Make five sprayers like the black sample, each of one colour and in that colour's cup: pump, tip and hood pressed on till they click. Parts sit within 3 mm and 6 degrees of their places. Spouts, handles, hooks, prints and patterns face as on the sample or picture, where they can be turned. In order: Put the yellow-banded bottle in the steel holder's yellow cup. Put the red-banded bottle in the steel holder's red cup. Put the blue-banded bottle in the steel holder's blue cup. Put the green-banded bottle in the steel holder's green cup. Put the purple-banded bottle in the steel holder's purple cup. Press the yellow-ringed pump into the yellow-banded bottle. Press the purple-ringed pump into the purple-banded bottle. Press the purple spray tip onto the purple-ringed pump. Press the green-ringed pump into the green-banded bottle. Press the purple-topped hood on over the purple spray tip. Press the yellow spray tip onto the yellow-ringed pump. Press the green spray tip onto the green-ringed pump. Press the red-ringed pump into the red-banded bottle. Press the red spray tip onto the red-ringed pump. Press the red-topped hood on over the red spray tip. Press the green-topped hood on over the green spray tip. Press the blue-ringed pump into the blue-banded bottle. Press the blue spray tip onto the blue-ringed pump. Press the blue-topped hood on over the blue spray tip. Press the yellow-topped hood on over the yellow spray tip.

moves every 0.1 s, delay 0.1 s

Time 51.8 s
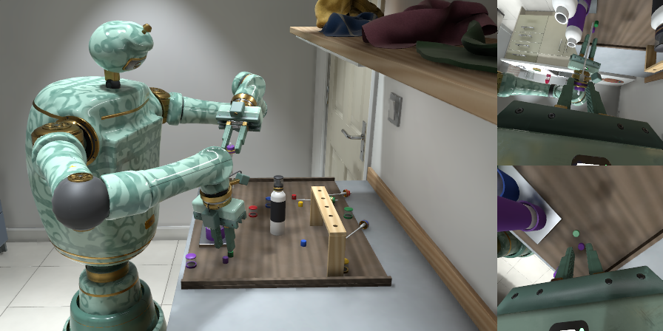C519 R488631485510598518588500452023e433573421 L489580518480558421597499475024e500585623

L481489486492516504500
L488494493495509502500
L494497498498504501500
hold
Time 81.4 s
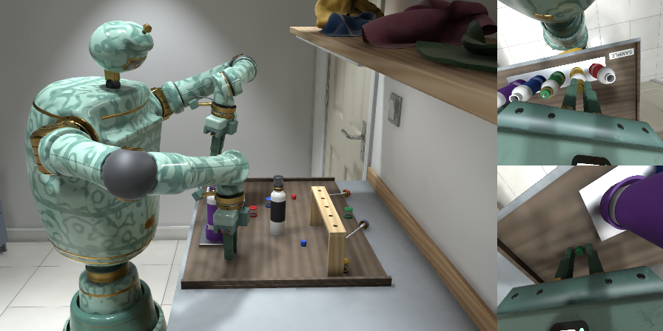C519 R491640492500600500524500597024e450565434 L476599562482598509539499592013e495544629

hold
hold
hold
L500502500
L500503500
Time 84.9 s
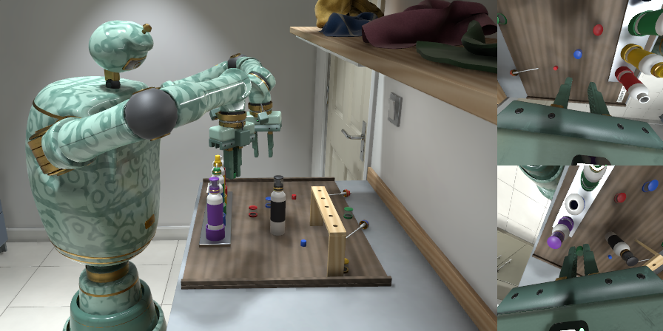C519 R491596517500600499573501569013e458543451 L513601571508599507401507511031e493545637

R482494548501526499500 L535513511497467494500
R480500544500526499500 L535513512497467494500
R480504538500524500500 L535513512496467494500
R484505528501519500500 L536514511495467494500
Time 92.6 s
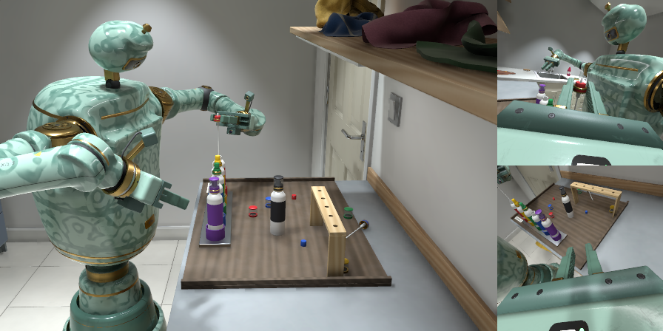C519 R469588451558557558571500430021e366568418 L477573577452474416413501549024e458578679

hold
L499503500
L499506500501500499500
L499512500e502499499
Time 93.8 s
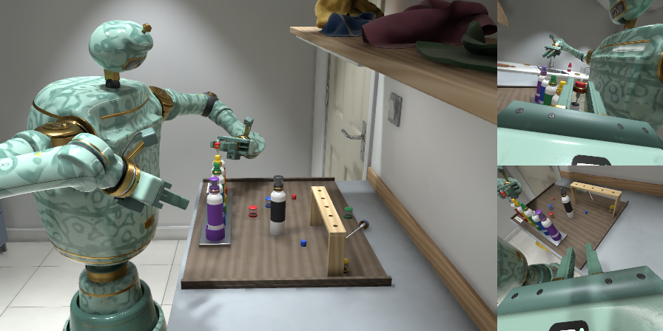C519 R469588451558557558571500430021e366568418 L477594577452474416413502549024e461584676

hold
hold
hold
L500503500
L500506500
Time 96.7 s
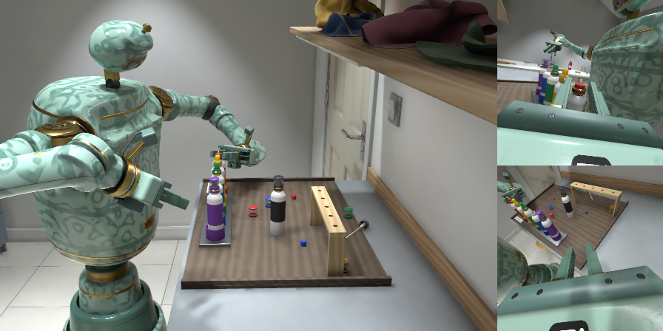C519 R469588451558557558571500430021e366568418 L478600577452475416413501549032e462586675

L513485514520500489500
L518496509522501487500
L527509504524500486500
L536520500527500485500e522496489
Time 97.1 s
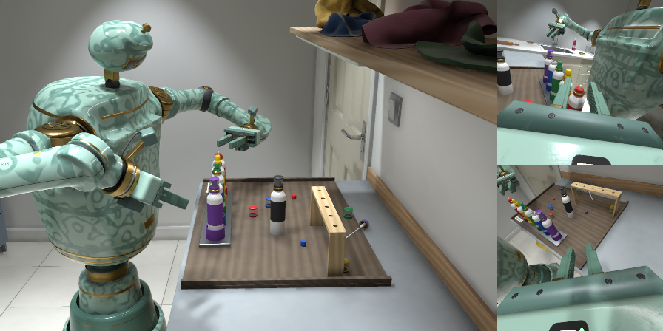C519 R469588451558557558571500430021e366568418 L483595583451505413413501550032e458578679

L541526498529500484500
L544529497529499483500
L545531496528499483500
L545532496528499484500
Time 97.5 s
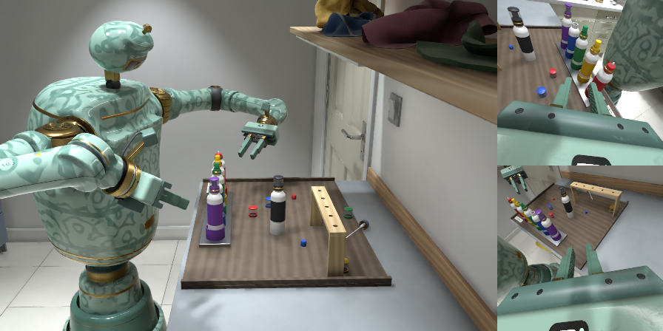C519 R469588451558557558571500430021e366568418 L501605582458551425413501549032e470577672

L546533496529499484500
L546532496528500484500
L545530497527500484500
L541528497525500485500
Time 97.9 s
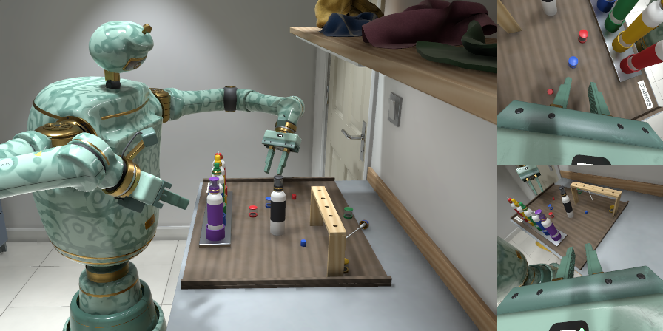C519 R469588451558557558571500430021e366568418 L519617581473582450412500548032e485574658

L531521497519500489500
L517513497511500494500
L507507498
L501502499501501499500
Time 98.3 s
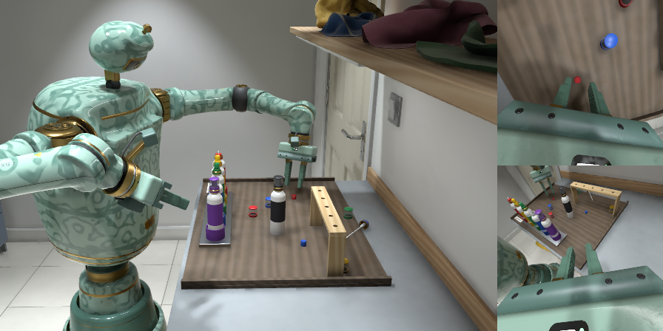C519 R470588451558557558571500430021e366568418 L536628579490598480412501547032e494572645

L499501500
hold
hold
hold
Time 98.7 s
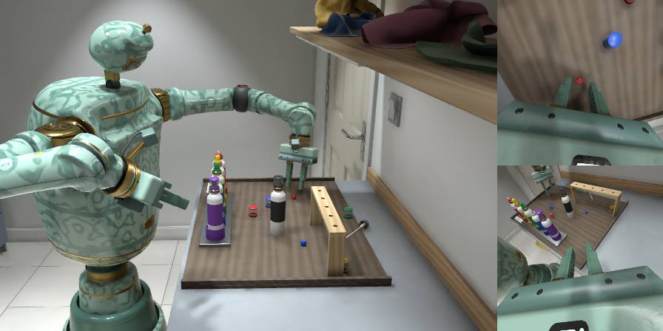C519 R469588451558557558571500430021e366568418 L536629579491598481412501548032e494572644

L498507499500499500491
L497513498
L497514498
L498512498
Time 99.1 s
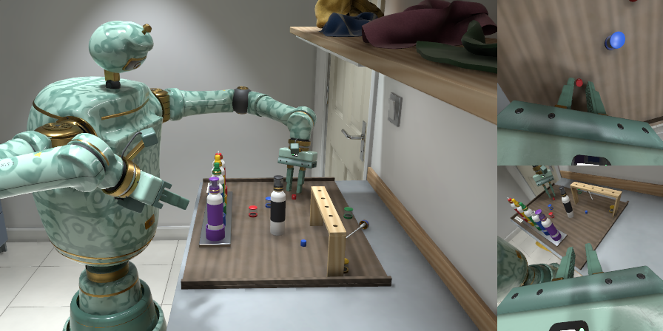C519 R469588451558557558571500430021e366568418 L536632579491598481412501547023e494573644

L498510498
L499508498
L499504499
hold
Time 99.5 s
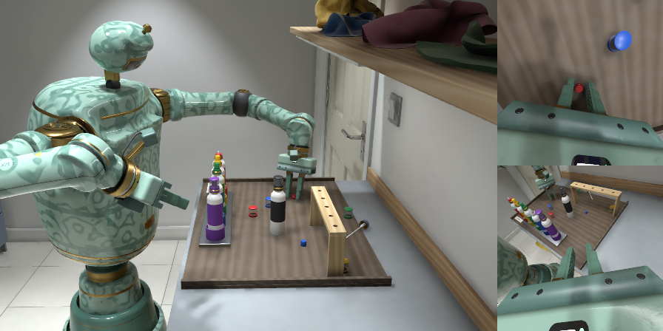C519 R469588451558557558571500430021e366568418 L535637578491598481412501547023e494576644

hold
hold
R499500500500500500513 L500500500499500500477
hold
hold
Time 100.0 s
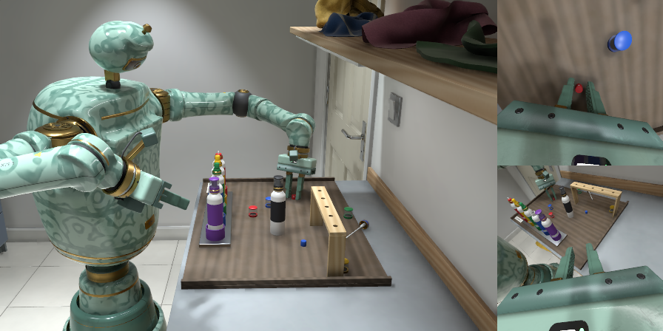C519 R469588451558557558571500430035e366568418 L535637578491598481412501547022e494576644

hold
R503499506498499501500
R509499517494497502500
R516500532490493503500 L500496501
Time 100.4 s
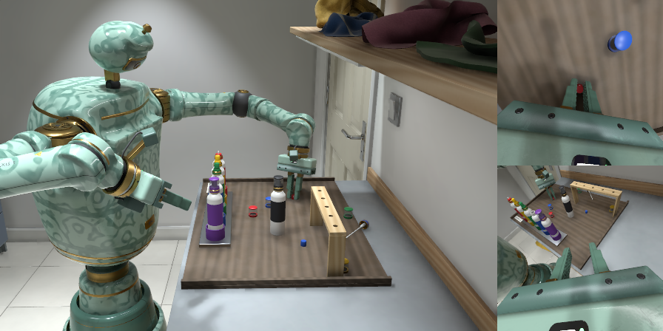C519 R470588452557558558572499430034e367568418 L535637578491598480412501547013e494576644

R523500545487490503500 L501490502
R526501552486489503500 L496483502500504500500
R526502554486489502500e578500495 L487476502500511500500
R525503555487488502500 L476469501500519500500
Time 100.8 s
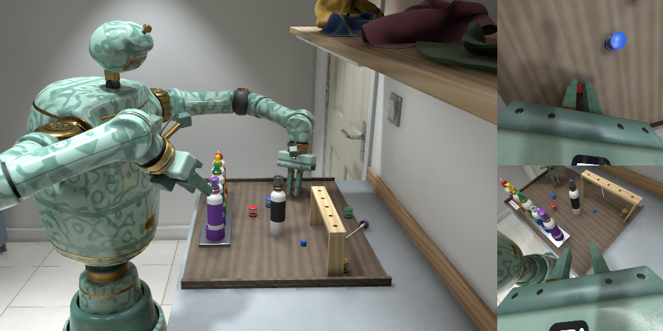C519 R479588471546571554581492442034e390569412 L535633578491598481413501549013e494574645

R524504556488488501500 L466465499500527500500
R524507557489488500500 L460464498501531500500
R522510557490488500500 L458464497501532500500
R520515556491487500500 L458463496500532501500
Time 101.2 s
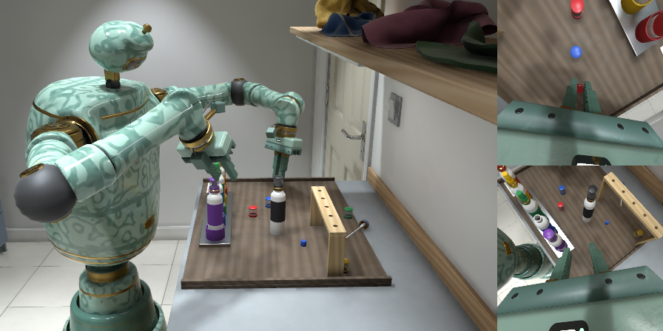C519 R491590496535581547590484460034e426567418 L521618578486598486437502578013e492565648

R519522555491486501500 L457461494500530501500
R516529552490484502500 L453463495500528501500
R514535548489483503500 L449468498500528501500
R512539545489483505500 L447475502500526501500
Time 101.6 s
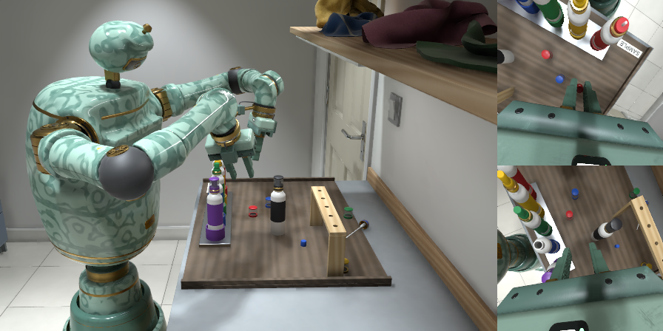C519 R499600520523589540597482483034e452565436 L502602576482598494478502598013e490556648

R510543541489482507500 L448481506500524501500
R508545537489482507500 L457486507500519501500
R507543532490484507500 L471492505500513501500e496491502
R505535524493487507500 L484496502500507501500e498494500
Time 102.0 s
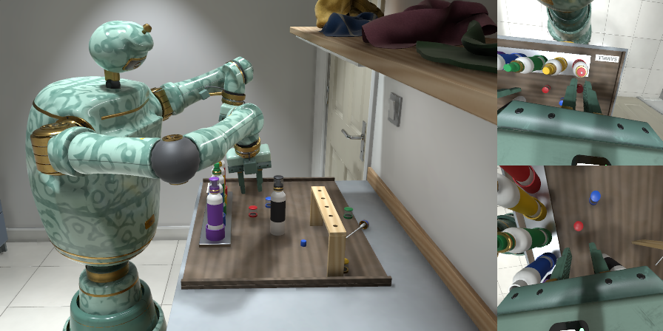C519 R504619539505596528599491513034e468567459 L480594578482598502514501599013e488550649

R503524515496491505500 L493498500
R501513507498495502500
R500505501
hold
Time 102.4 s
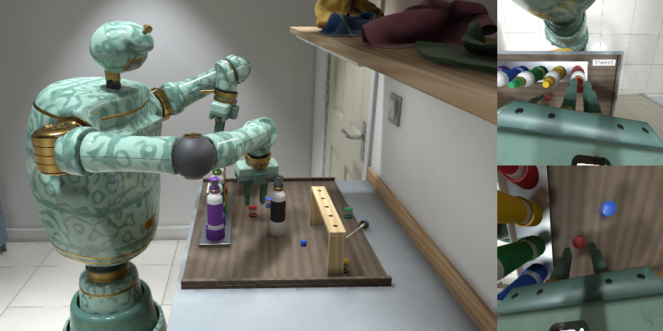C519 R505630547494598520596500527034e473570473 L476593579481598503520501598013e488549649

hold
hold
R499506501 L499506500500501500500
R498513502 L498511500
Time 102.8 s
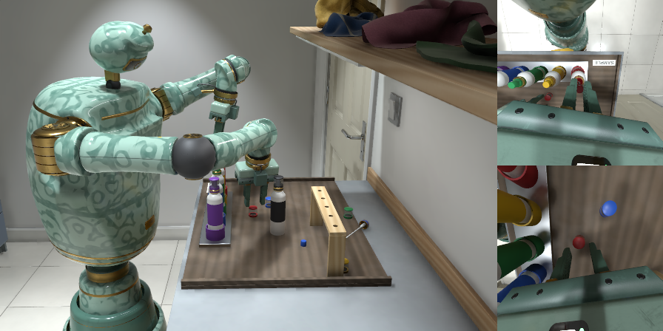C519 R505630547494598520596500528034e473570473 L476593579481598503520501598013e488549649

R498515503 L499511500500501500500
R499513503 L500509500
R499510502 L499507500
R499508501 L499506500
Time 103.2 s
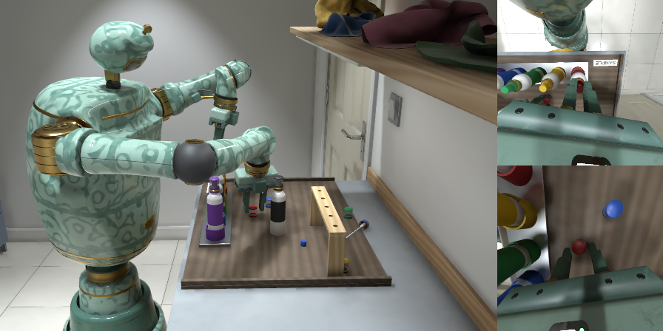C519 R505636548494598520596500528034e473574474 L476598579481598503521501598013e489551649

L499507500
R499501500 L499509500
L499510500
L499512501
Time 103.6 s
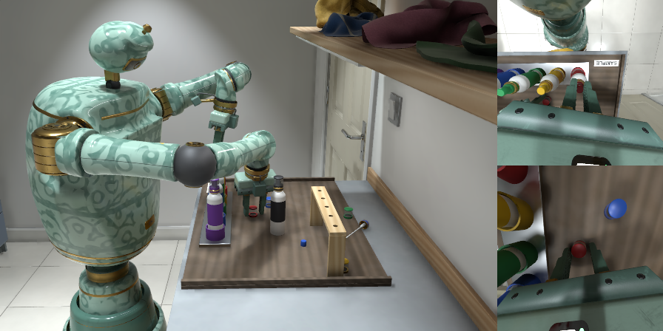C519 R504638548494598520596500528034e473575474 L476600578481598503521501598013e489552649

L499513501
L499512501
L500507501
L500502501
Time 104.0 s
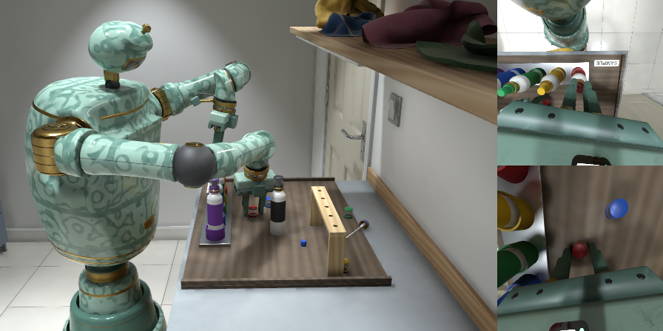C519 R504639548494598520596500528034e473575474 L476600578481598503521501598013e489552649

L500501500
hold
hold
hold
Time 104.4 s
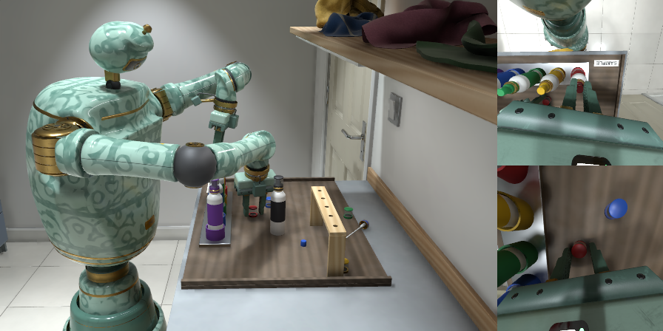C519 R504639548494598520596500528034e473575474 L476600579481598503521501598013e489552649

R500500500500500500466 L500501500500500500521
hold
hold
hold
L500498500
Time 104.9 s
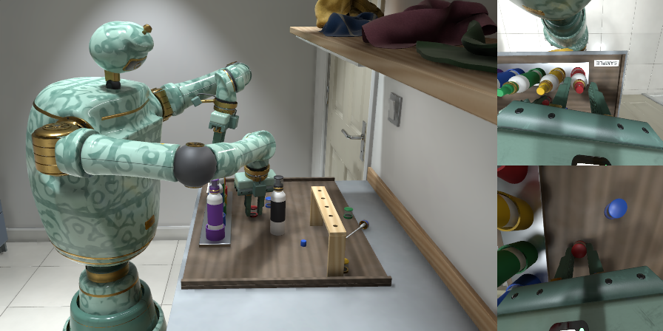C519 R504639548494598520596500528024e473575474 L476600579481598503521501598034e489552649

L501493500
R500499500 L503488499500499500500
L510484498498496499500
L519482497496492497500
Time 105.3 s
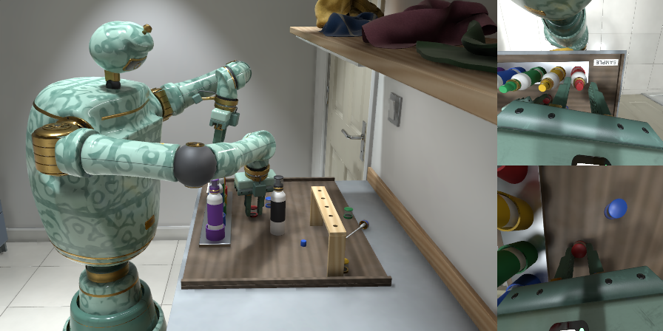C519 R504639548494598520596500528024e473575474 L476598579481598503521501598034e489551649

L533482495492485495500
L546484492488479495500
L552490490486475496500
L552498489487473497500
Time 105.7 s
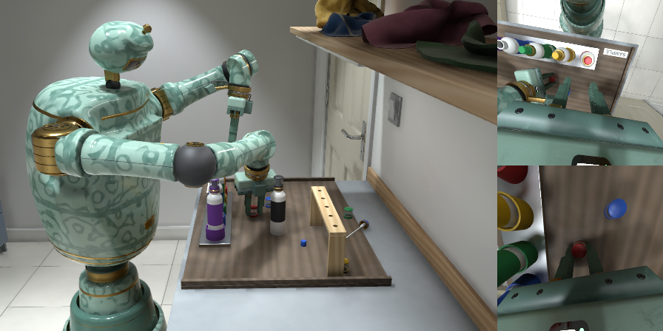C519 R504638548494598520596500528024e473575474 L491589576487598487500513599034e486551652

L551506488488472499500
R499499500 L549512487488471501500
R499494499 L549516487488471503500
R499487499 L548519487488471505500
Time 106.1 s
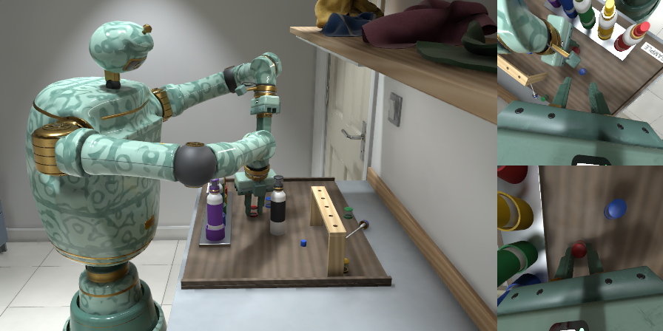C519 R504638548494598520596500528024e473575474 L513591571498594466460531586034e487558654

R498474500500502500500 L546521486488472506500e508518492
R494462503500503500500 L545523486488473507500e507518492
R489451509500504501500 L544524486488473509500
R485445515500506501500 L543526485487473510500
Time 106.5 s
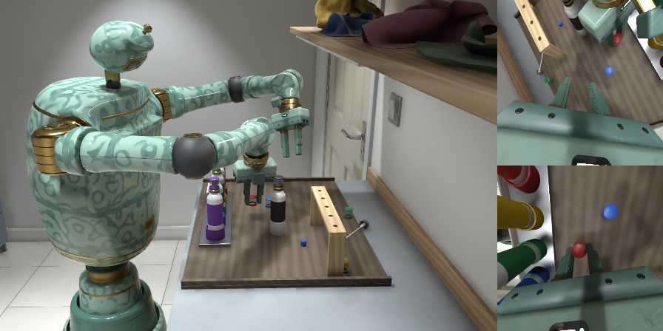C519 R503627549495598520597500525024e473568473 L535599565506586450425537555034e490566651

R481444520500508500500 L542528484487474511500
R478448524500509500500 L541529484486475512500
R474455530500510501500 L538531483485475512500
R470464535500510501500 L534533483486476513500
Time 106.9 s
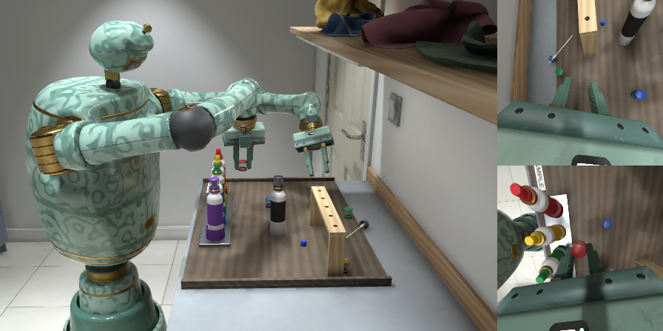C519 R496603557497598521599500514024e472554478 L554611559513577438405528515034e495576643

R468477538500507500500 L529533483486478514500
R469488537500504500500 L523531484487481513500
R477496528500502500500 L515524488491487509500
R485500517 L508516491494492505500
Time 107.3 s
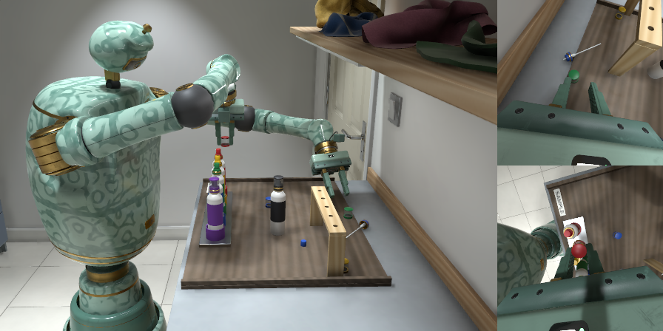C519 R483592573499598521600500502024e471547491 L568625552520566428402507480034e497588633

R493501507 L502508494497496502500
R498500502
hold
hold
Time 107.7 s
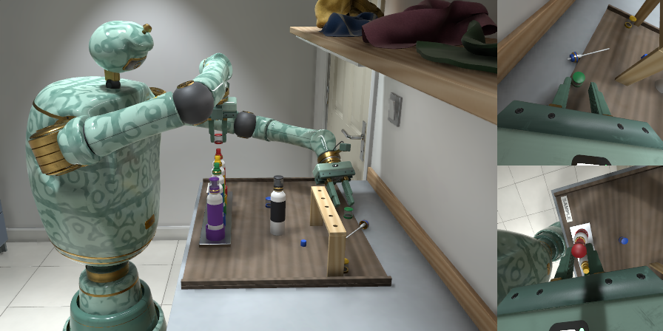C519 R479592578499598521600500502024e471547495 L570629550522564426404501472034e497592630

R499505500 L502504495
R498510500 L505508490500499500500
R499513499 L505510488
R500513499 L503509490
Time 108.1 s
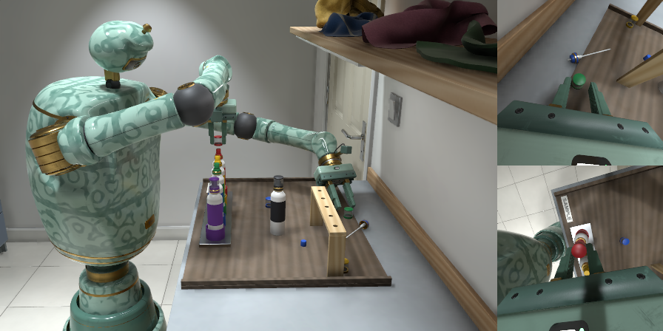C519 R478594578499598521600501502024e471548495 L571631548522563426404501472034e498592627

R500512500 L502508492
R499510500 L501506494
R499508500 L500503497
R500507500
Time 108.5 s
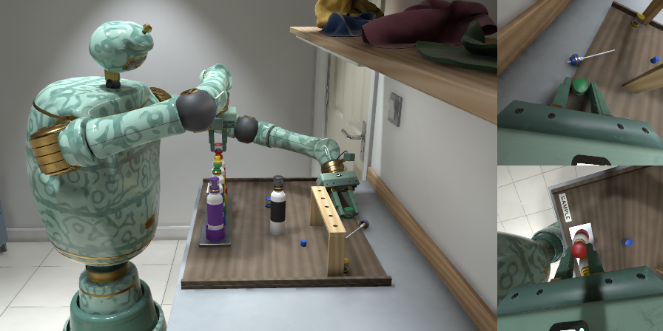C519 R478600578499598521600501502024e472551494 L572635544522563426404500471034e498594622

R500508501 L500500500
R499508501
R499510500
R500513501
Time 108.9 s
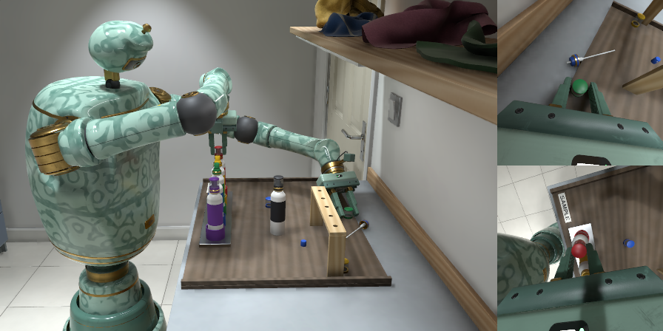C519 R478602578499598521600500502024e472552494 L572635543523563426404501471034e498594622

hold
R500511500
R500506500
R500501500
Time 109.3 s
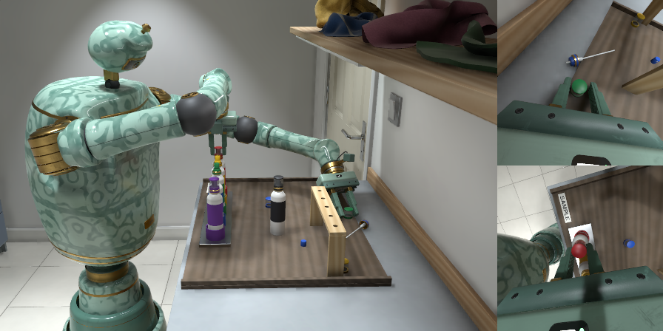C519 R478602578500598522600500502024e472553494 L572635543523563426404501471034e498594622

R500500500
hold
hold
R499500500500500500510 L500500500500500500466
R500500500499500500508
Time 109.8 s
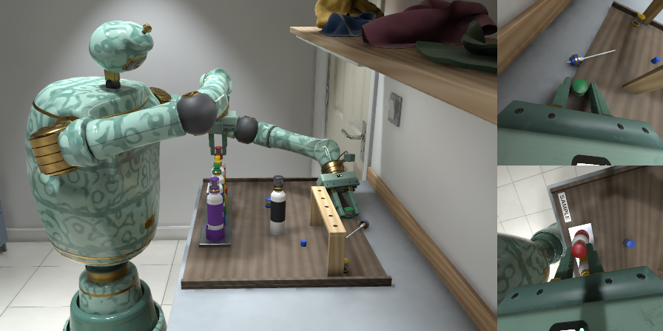C519 R478602578499598521600500502024e472552494 L573635544523563426404501471034e498594622

hold
hold
R499498499
R499494498
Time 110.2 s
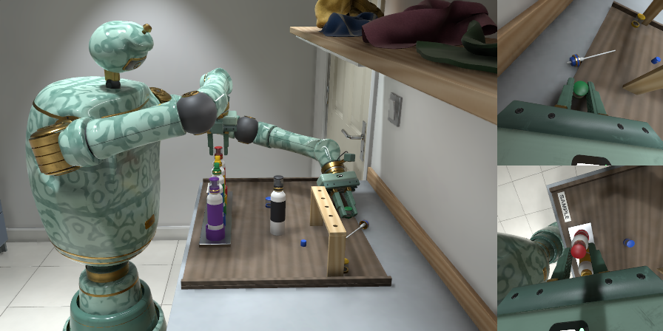C519 R479602578499598520600501502032e472552495 L573635544523563426404501471024e498594622

R499489497e500499498 L499499501
R499486495501502500500e499495495 L498495503
R498485489500505500500e498491490 L497490506
R493484474500512501500e498494475 L491483506500504500500
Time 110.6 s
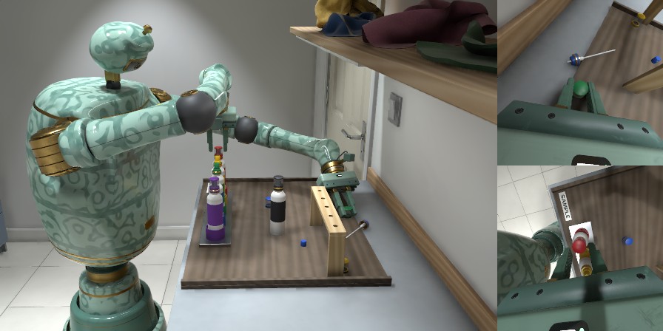C519 R478598576499598521600501501032e472551493 L572635544523564426404501471024e498594623

R489485459501520503500e497497459 L483479506500508500500
R488487449501525503500e493497449 L470472501500516500500
R487490446501527503500e490501449 L457469498500524500500
R486491446501527504500 L451467496500528500500
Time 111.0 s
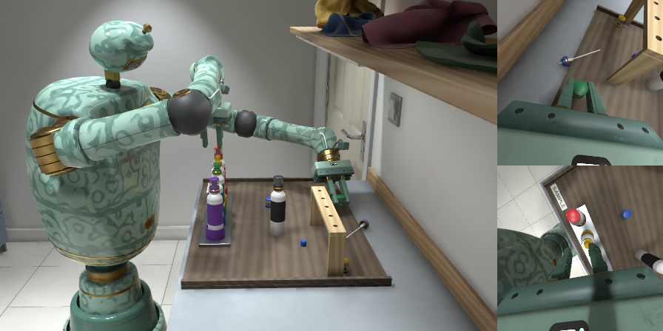C519 R475592561502598522596504474032e470548477 L565625546513564424401501484024e498590630

R485493446501526505500 L449467496500529501500
R485496445501525505500 L449468495500530501500
R484497444501525505500 L450468496500530501500
R483498444501525506500 L449469496500530501500
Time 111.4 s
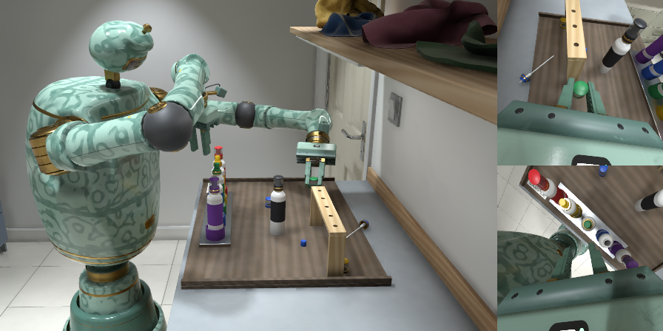C519 R469588537505597523578510439032e462551453 L543612545481564426403502526024e498583632

R483499444500525506500 L449470496500530501500
R484500444500525506500 L449471496500530501500
R484501443501525506500 L449472496500530501500
R483502444501524506500 L449474496500530501500
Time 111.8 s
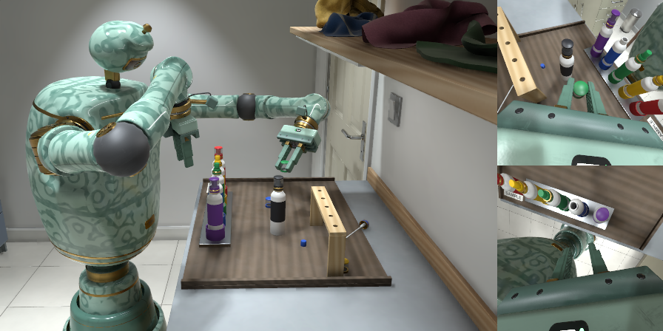C519 R462588512506597523549517414032e445555431 L521599543451565441424501565024e500575629

R483502444501524505500 L449476497500530500500
R483502445501525505500 L448480499500530500500
R483502445501525505500 L446485501501529501500
R484503446502525505500 L449493503500527501500
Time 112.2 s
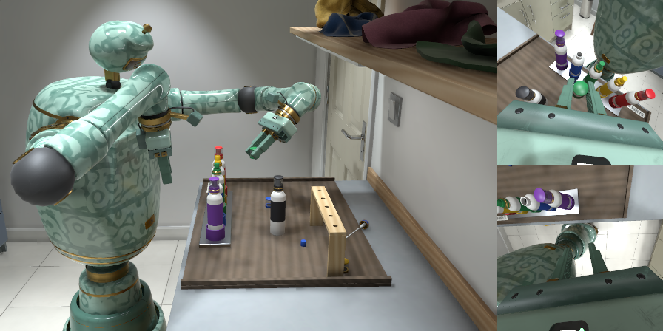C519 R455589487507597523512522403032e417561416 L499589542431565469460501591024e502568622

R485504447502525505500 L454499504500524501500
R487504450502524504500 L466502504500517501500
R488504456502522503500 L480503503500510500500
R491503468501517503500 L491502502500505500500
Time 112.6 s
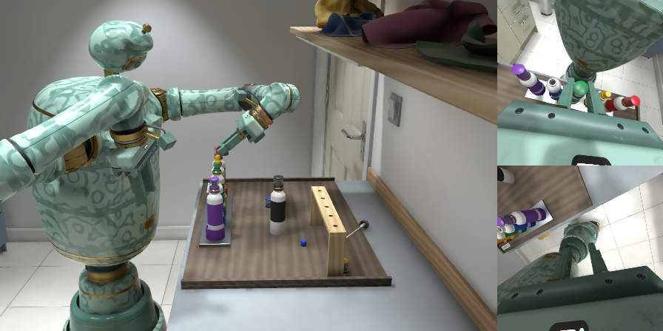C519 R449590463510597524475526407032e389566413 L480588544424565494493500600024e503566616

R495502480501510502500
R498501491
R499500498
hold
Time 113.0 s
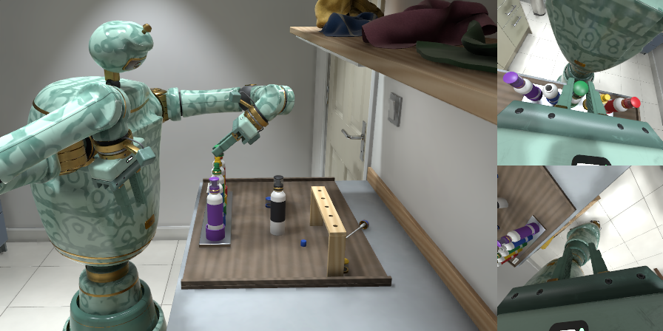C519 R446591453511596524459527413032e379568414 L477589544424565498497500600024e503566615

hold
R500500500500501500500 L497500500
L495500501
L495500501499500500500
L496501501
